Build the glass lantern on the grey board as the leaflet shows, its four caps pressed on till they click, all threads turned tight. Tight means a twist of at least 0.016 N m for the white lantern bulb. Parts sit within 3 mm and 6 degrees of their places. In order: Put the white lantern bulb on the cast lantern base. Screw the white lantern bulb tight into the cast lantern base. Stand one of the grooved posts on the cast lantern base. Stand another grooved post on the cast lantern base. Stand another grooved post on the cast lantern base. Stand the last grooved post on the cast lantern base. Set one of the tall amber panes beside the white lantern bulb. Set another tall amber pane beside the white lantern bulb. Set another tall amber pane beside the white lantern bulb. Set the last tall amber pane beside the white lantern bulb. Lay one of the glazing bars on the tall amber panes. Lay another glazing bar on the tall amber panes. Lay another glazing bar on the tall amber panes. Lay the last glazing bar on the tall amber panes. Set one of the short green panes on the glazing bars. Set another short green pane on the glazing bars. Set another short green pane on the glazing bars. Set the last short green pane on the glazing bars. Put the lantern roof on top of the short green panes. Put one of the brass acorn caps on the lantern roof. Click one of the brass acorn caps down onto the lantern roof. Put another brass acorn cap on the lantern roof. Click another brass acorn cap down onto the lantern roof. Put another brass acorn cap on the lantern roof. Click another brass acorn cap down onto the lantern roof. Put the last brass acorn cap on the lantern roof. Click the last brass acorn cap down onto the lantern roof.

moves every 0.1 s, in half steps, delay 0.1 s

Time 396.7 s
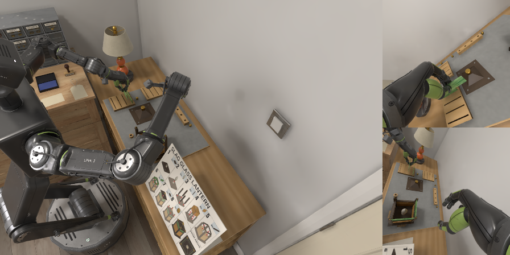C552 R494674420500600501501499600041t515519624i524575626m506575625r490541566l478539559e467650331 L421733495507600503413507451000t515460624i524447625m507447625r490459558l479462554e324684514

L543456398e601484488
L541464397e604484481
L542470395e610486470
L543474394
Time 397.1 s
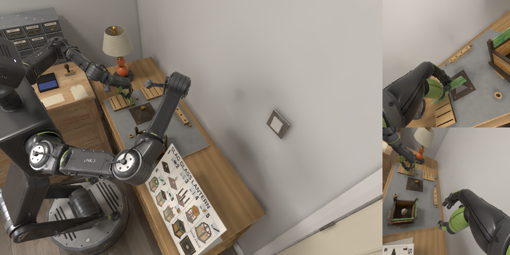C552 R494673420500600501501499600041t515519624i524575626m506575625r490541566l478539559e467650331 L430724472506600503413507451000t515460624i524447625m507447625r490459558l479462554e345681511

L542478395
L542482395
L542486395e601490430
L542490395e591488427
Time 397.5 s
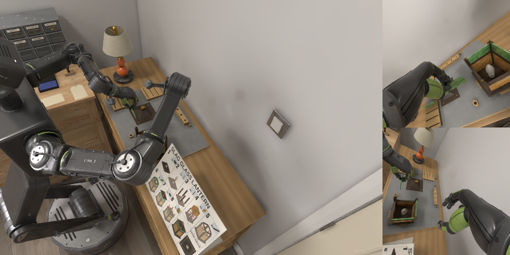C552 R494674420500600501501499600041t515519624i524575626m506575625r490541566l478539559e467650331 L441720448506600503413506451000t515460624i524447625m507447625r490459558l479462554e369679500

L541494394
L540498396
L537504406e563478417
L523510436e539474442
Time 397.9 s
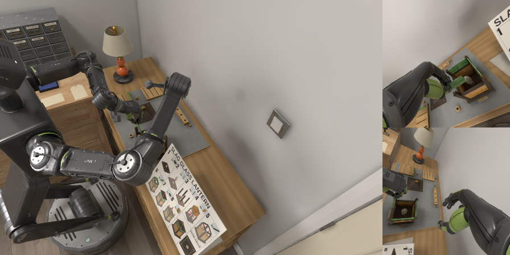C552 R494674420500600501501499600041t515519624i524575626m506575625r490541566l478539559e467650331 L450720425505600503413506451000t515460624i524447625m507447625r490459558l479462554e388678483

L513512465e521492466
L502508487
hold
hold
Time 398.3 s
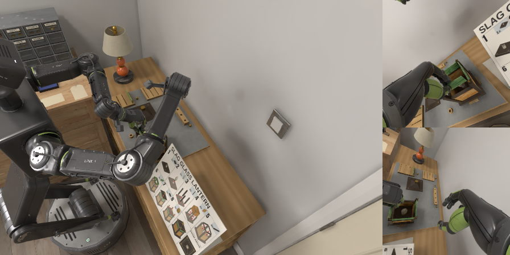C552 R494674420500600501501499600041t515519624i524575626m506575625r490541566l478539559e467650331 L453722418506600503413506451000t515460624i524447625m507447625r490459558l479462554e393675474

L497498500
hold
hold
hold
